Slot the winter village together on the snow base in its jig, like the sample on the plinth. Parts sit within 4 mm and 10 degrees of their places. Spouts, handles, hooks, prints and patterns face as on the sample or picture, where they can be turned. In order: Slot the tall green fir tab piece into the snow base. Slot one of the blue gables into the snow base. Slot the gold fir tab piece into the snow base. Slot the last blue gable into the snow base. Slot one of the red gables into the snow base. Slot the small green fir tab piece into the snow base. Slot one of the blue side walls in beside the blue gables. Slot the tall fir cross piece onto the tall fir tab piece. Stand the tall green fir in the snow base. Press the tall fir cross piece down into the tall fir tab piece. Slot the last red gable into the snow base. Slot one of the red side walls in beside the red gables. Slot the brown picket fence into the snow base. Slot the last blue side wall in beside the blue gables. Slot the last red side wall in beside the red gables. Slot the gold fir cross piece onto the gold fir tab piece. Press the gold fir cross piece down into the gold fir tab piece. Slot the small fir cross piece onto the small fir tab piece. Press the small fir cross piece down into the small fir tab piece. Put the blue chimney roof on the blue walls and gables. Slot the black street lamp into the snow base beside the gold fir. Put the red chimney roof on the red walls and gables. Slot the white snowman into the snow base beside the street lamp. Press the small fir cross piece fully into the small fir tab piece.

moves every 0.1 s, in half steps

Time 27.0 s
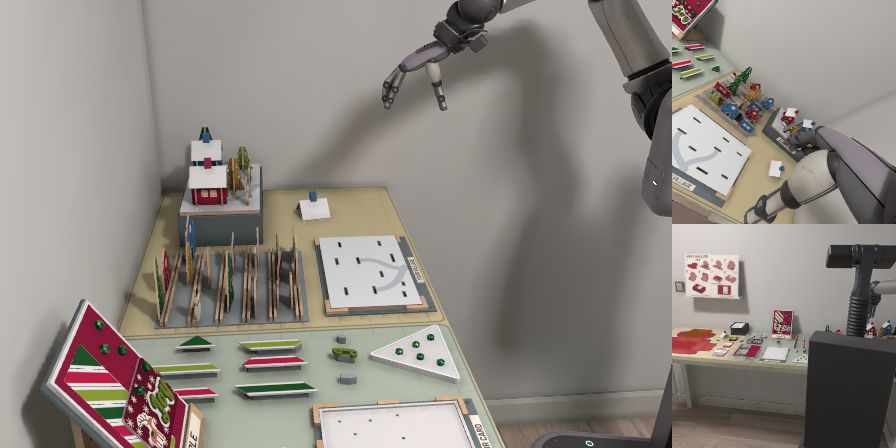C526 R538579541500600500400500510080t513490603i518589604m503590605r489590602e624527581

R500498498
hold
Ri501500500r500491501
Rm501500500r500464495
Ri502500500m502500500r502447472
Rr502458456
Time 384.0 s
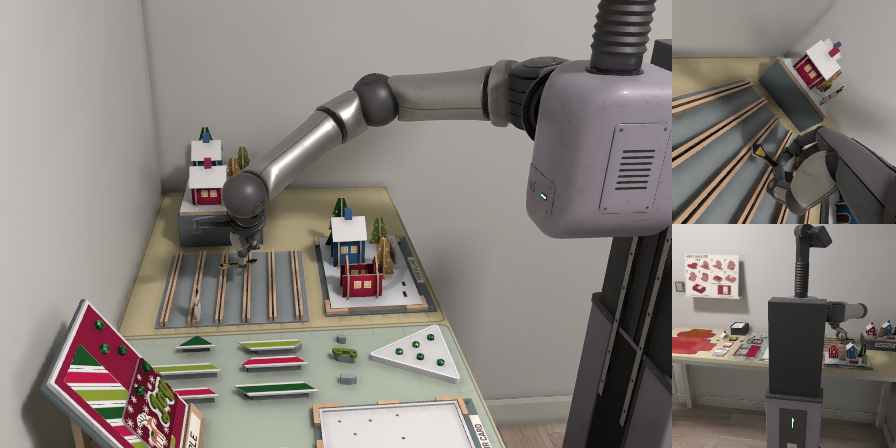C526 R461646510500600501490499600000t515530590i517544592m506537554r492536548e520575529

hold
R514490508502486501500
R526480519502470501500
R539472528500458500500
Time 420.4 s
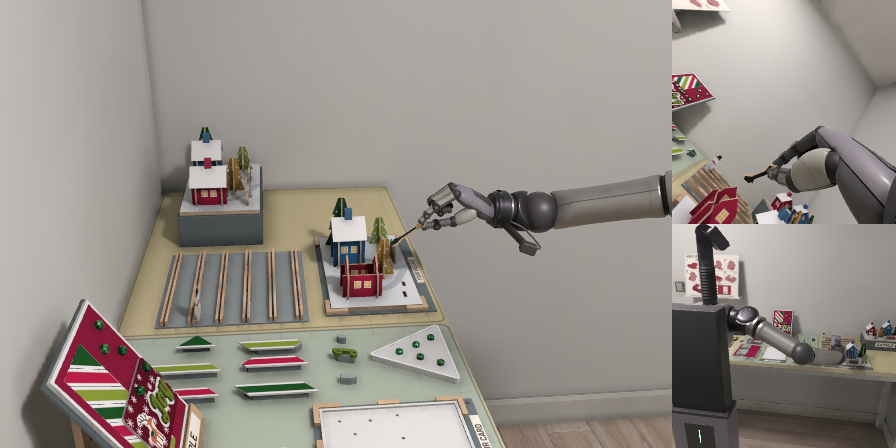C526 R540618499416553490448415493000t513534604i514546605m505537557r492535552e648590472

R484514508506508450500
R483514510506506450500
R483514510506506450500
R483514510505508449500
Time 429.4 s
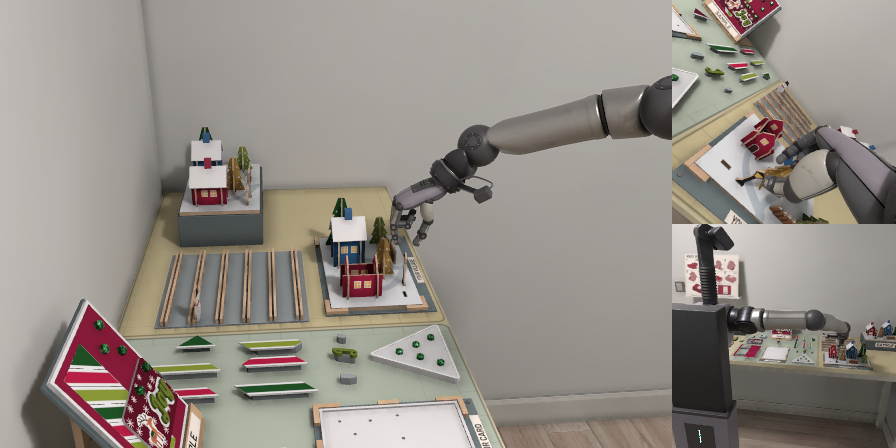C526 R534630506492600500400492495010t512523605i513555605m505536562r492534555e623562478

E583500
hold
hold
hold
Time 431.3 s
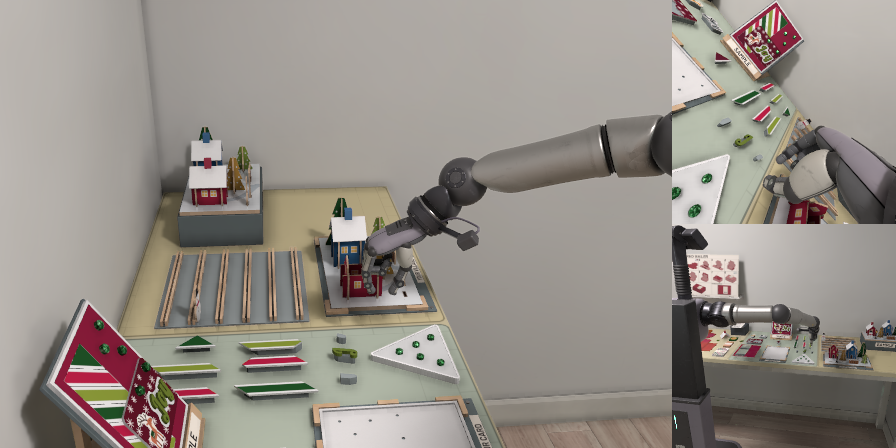C526 R520630462492600500401492494010t512523605i513555605m505536562r492534555e608562435

B523556502
B521550502
B518542502
B514532501
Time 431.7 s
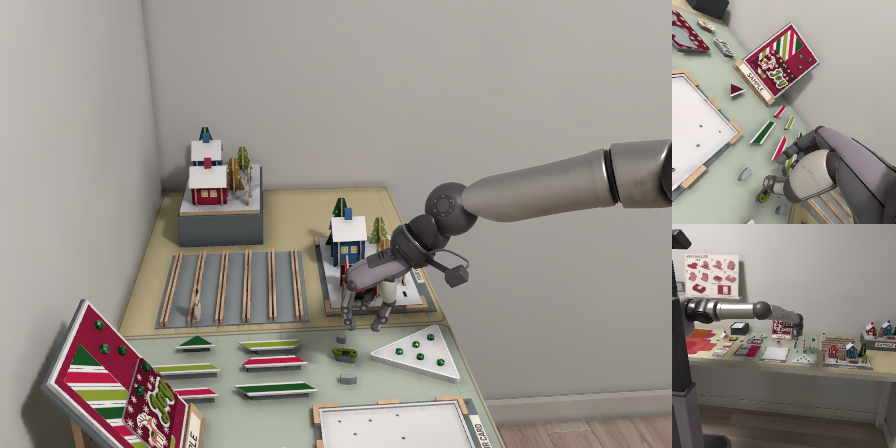C526 R512630438492600500401492494010t512523605i513555605m505536562r492534555e601563412

B509522501
B505511500
hold
hold
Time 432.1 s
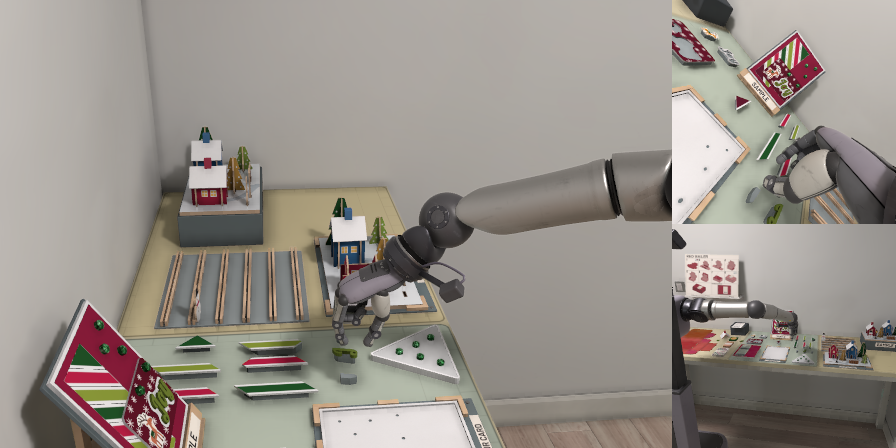C526 R510630432492600500401492494010t512523605i513555605m505536562r492534555e599563406

hold
hold
hold
hold
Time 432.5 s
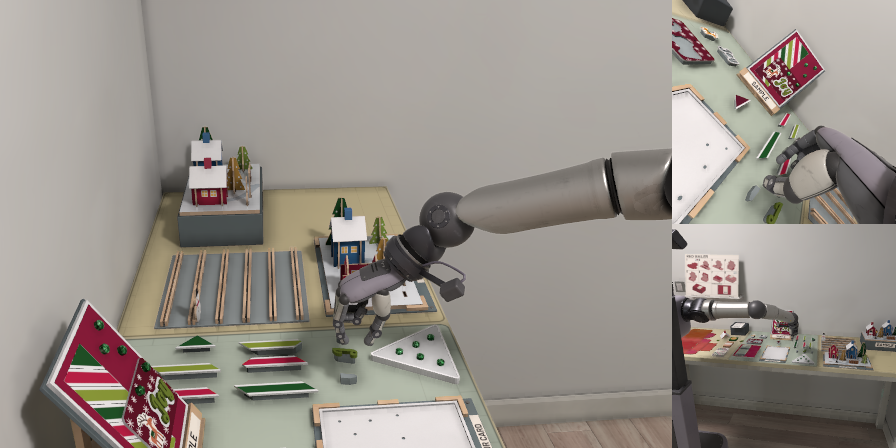C526 R510630433492600500401492494010t512523605i513555605m505536562r492534555e599562406

hold
R494498478500498500500t500498500i500501500
R491496456500494500500t500496500i500504500
R483494426500492500500t500496500
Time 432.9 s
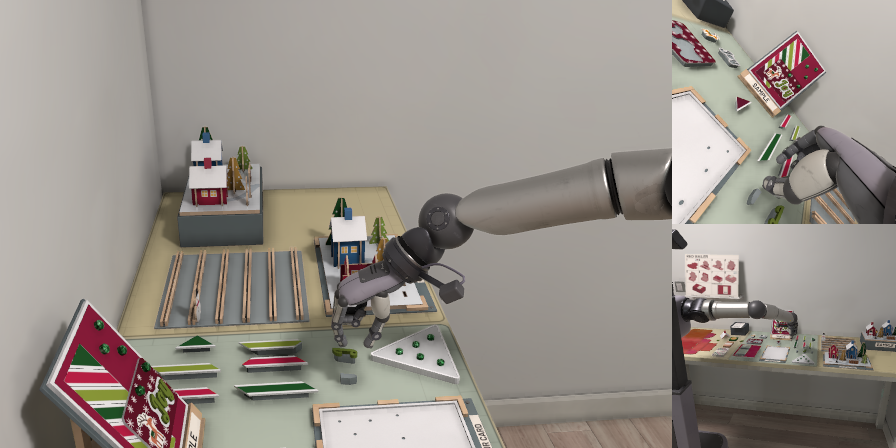C526 R510630430492600500401492493012t512522605i513557605m505536562r492534555e599562406

R479494406501488497500
R473494385501486497500
R470494368501484497500
R467494357499484498500
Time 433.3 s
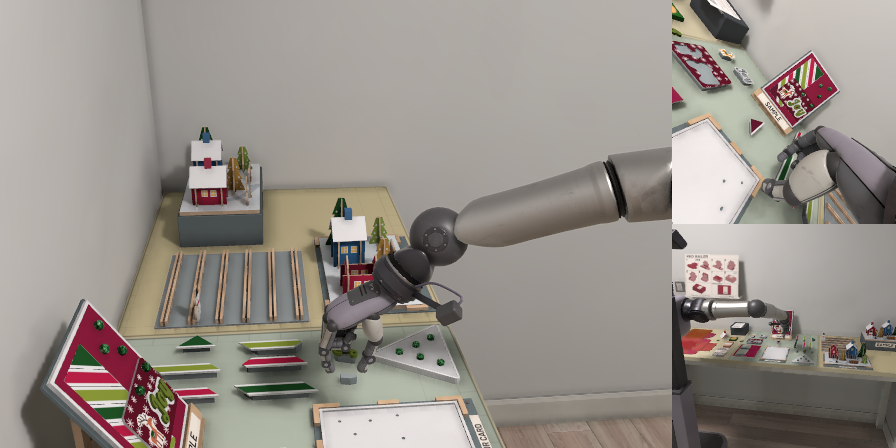C526 R506630415493600500401493486016t512519605i513559605m505536562r492534555e599561406

R464492351499484498500
R463492349499482498500
R463492349501482497500
R464490351501482497500
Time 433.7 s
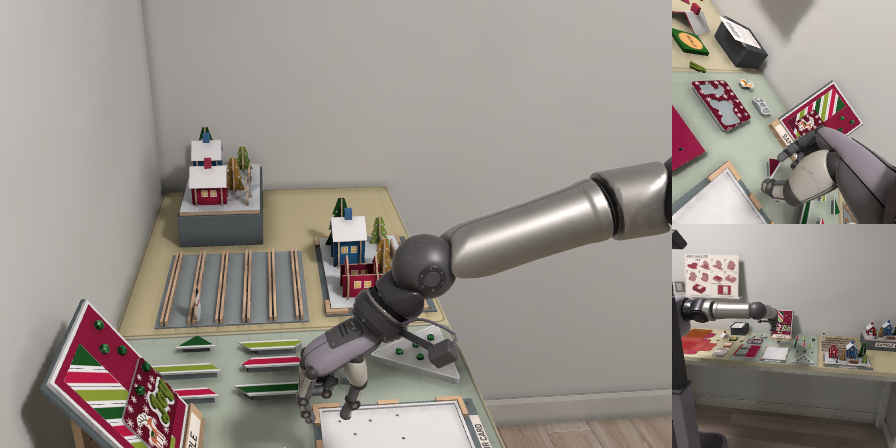C526 R500629392495600499403495477016t512519605i513559605m505536562r492534555e596565405

R464490351502482499500
R464490351500482500500e441554481
R464492351500482500500e433554474
R463492349501482497500e425552466
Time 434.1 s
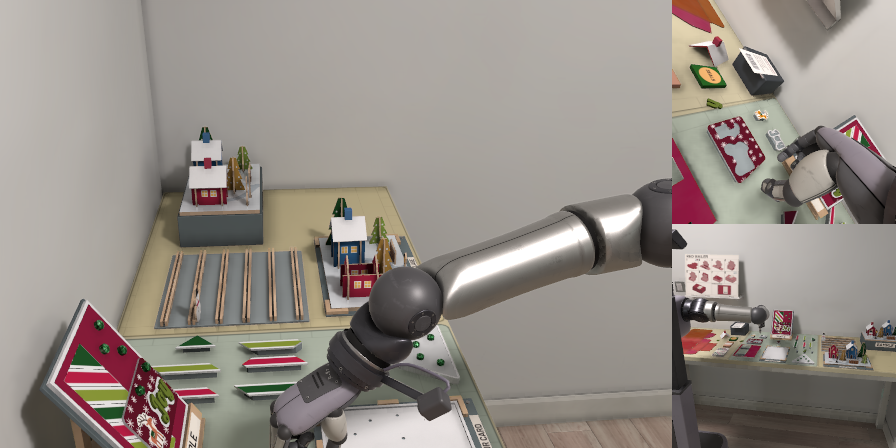C526 R495628369496600499406495467016t512519605i513559605m505536562r492534555e587574403

R465492349501482497500e419552458
R465492349501482497500e416548451
R466492350502482499500e413548441
R466492350502482499500e414544434
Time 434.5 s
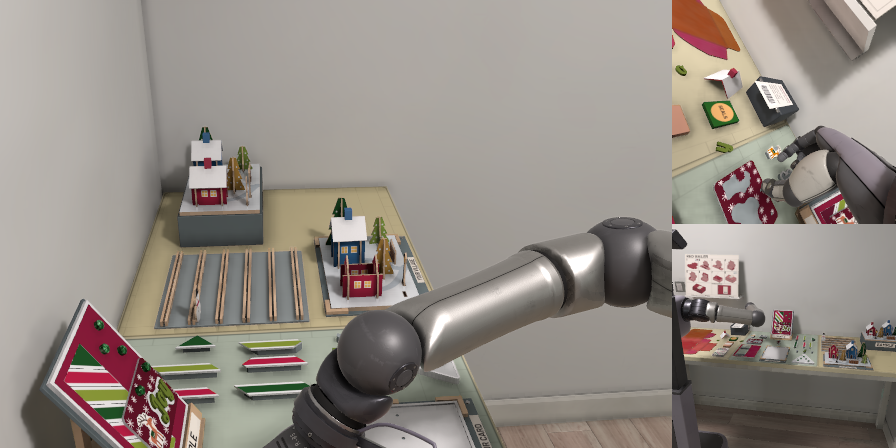C526 R489627346497600499409497458016t512519605i513559605m505536562r492534555e574582396

R466492350501484497500e412538424
R466492350501482497500e415534416
R466492350501482497500e419528410
R466494350502482499500e421522402
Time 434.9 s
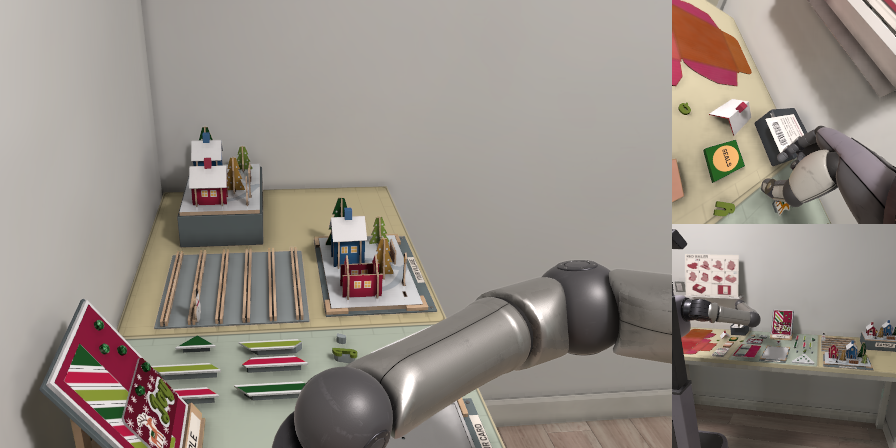C526 R483626323499600499413499450016t512519605i513559605m505536562r492534555e561588383

R468498354502484499500e426514398
R471512366502484499500e438516399
R475528379500486500500
R479542402500488500500
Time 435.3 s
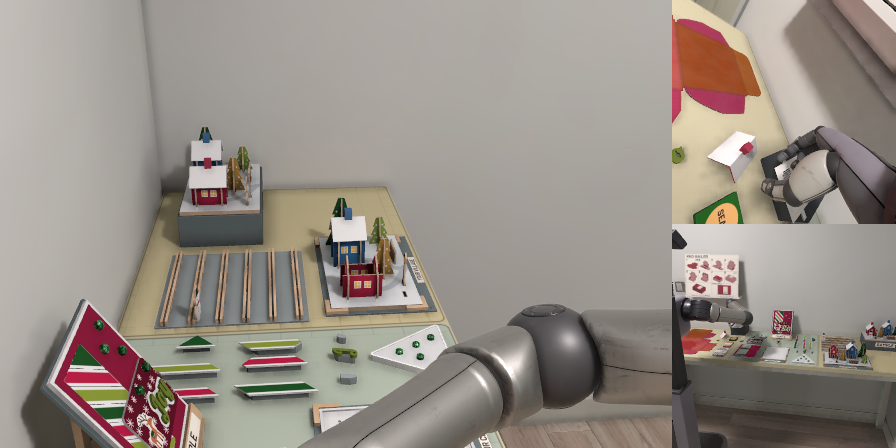C526 R478628302500600500418500443016t512519605i513559605m505536562r492534555e550590368

R484550423
R490548450500494500500
R496544469
R500530485
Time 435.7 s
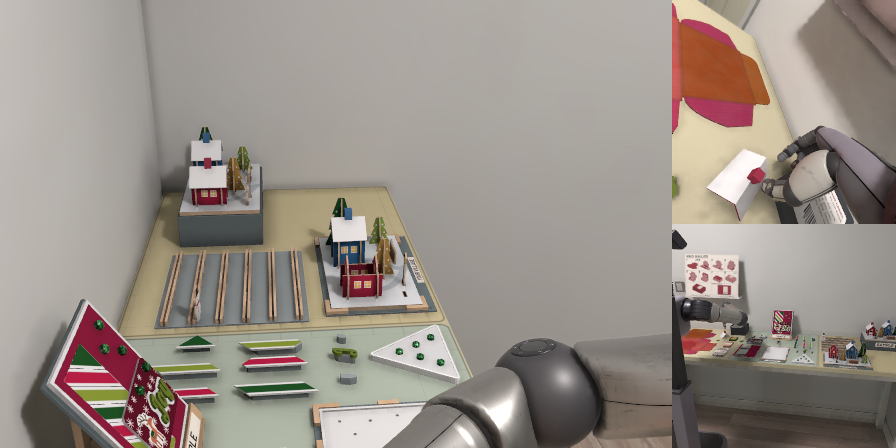C526 R476635292501600500420500439016t512519605i513559605m505536562r492534555e547592359

hold
hold
hold
hold
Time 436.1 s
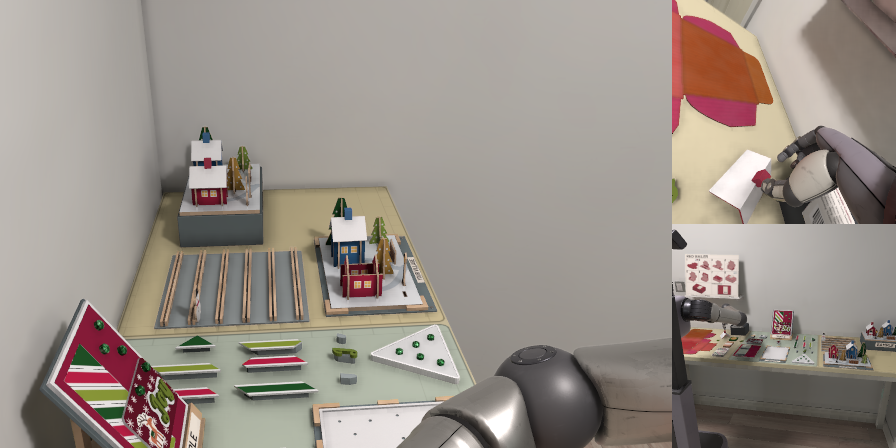C526 R476637291500600500421500439016t512519605i513559605m505536562r492534555e547593358

hold
hold
hold
hold
R504498498
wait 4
R506504504
R508512507501500502500e510514507
R508522507
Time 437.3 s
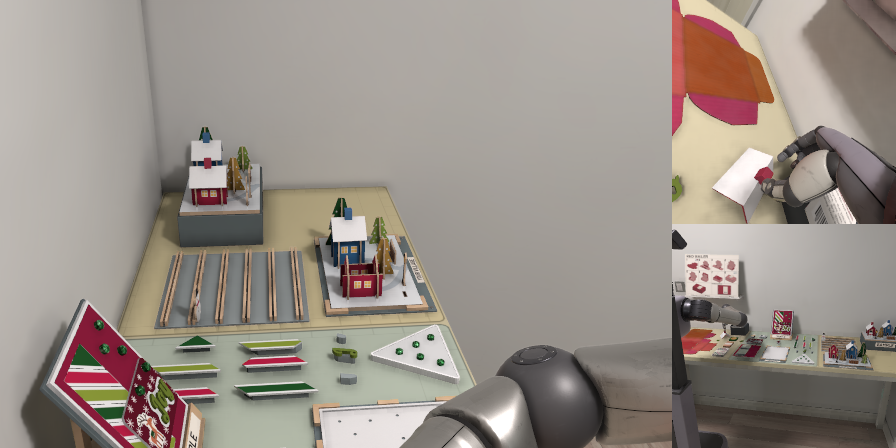C526 R477639292500600500421500439016t512519605i513559605m505536562r492534555e548594359

R506528504
R504526500
R502520499
R502512499
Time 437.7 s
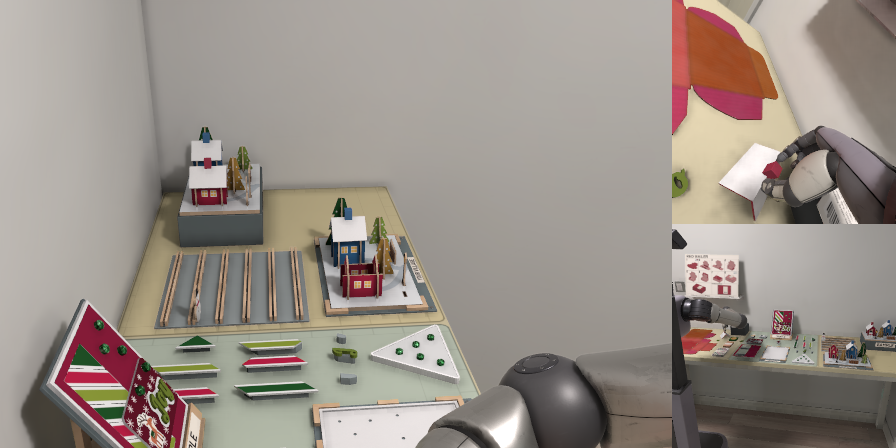C526 R477643292500600500421500439016t512519605i513559605m505536562r492534555e549596359

hold
hold
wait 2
Rt500506500i500495500
hold
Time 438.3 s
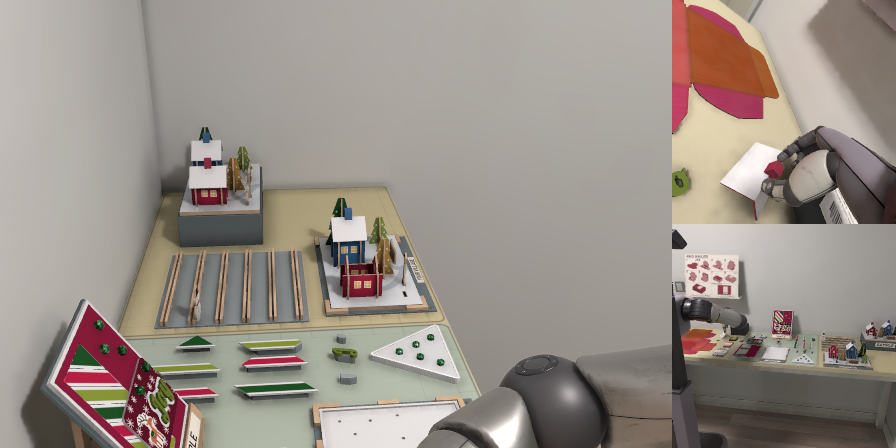C526 R477643292500600500421500439014t512520605i513558605m505536562r492534555e549596359

Rt500506500i500495500
Rt500505500i500495500
Rt500505500i500495500
Rt500505500i500494500
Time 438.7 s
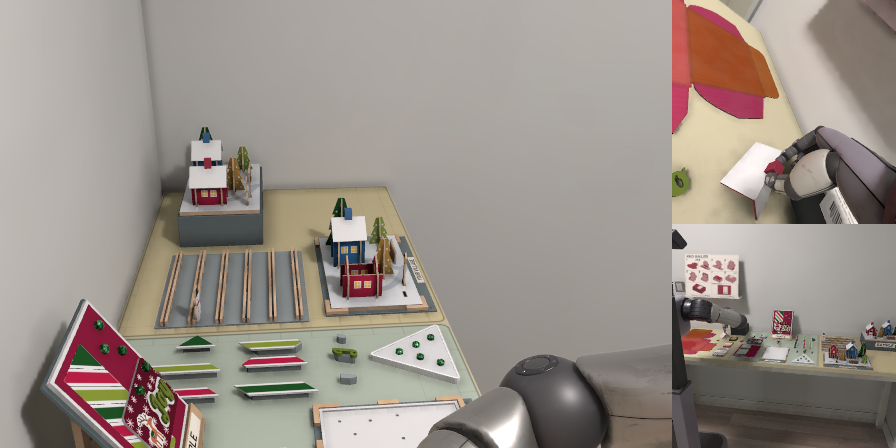C526 R477643292500600500421500439004t512527605i513552606m505536562r492534555e549596359

Rt500502500i500497500
Rt501505498i501495498
Rt501508497i501492497m500500497r500500497
hold
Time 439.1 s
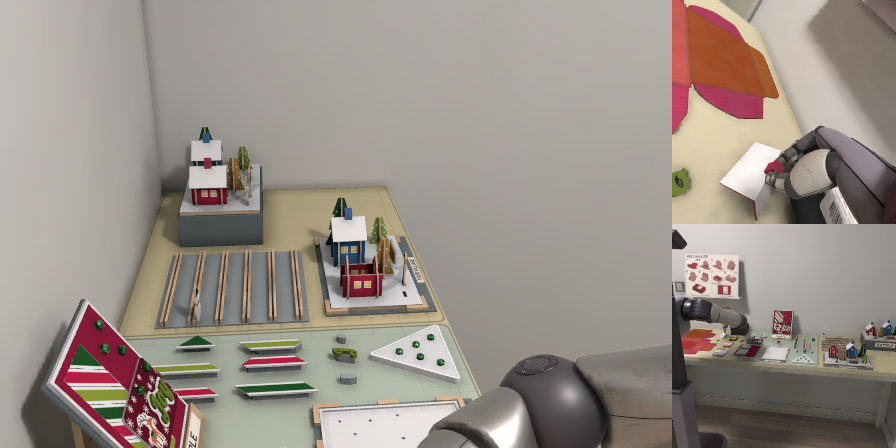C526 R477643292500600500421500439003t513528605i513550605m505536561r492534555e549596359

Rt500509498i501492498
Rm500500497r500500498
Rr500500498
hold
